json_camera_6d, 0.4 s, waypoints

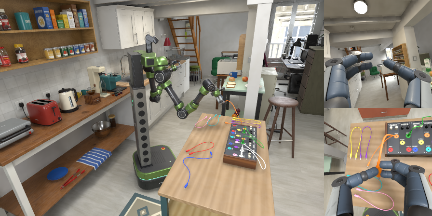R 528 -44 1664, 60 78 19, -30 44 -85, 2, tips 0 -8 126, 12 11 130, -12 11 131. L 199 -579 2434, 48 -76 44, 87 34 -35, 21, tips 0 20 130, 12 -18 131, -12 -18 131. Base. Camera 877, -5 -92 -39
{"right": {"position": [0.528, -0.044, 1.664], "rotation": [0.739, -0.452, -0.499, -0.301, 0.440, -0.846], "gripper": 0.002, "thumb": [0.000, -0.008, 0.126], "index": [0.012, 0.011, 0.130], "middle": [-0.012, 0.011, 0.131]}, "left": {"position": [0.199, -0.579, 2.434], "rotation": [-0.119, -0.548, -0.828, 0.872, 0.342, -0.352], "gripper": 0.021, "thumb": [0.000, 0.020, 0.130], "index": [0.012, -0.018, 0.131], "middle": [-0.012, -0.018, 0.131]}, "base": [0.000, 0.000, 0.000]}

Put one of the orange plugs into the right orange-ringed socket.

{"right": {"position": [0.517, -0.076, 1.565], "rotation": [0.525, -0.714, -0.463, -0.318, 0.340, -0.885], "gripper": 0.000, "thumb": [0.000, 0.010, 0.112], "index": [0.012, -0.006, 0.119], "middle": [-0.012, -0.008, 0.119]}, "left": {"position": [0.200, -0.579, 2.434], "rotation": [-0.120, -0.547, -0.828, 0.872, 0.341, -0.352], "gripper": 0.021, "thumb": [0.000, 0.020, 0.130], "index": [0.012, -0.019, 0.131], "middle": [-0.012, -0.019, 0.131]}, "base": [0.000, 0.000, 0.001]}
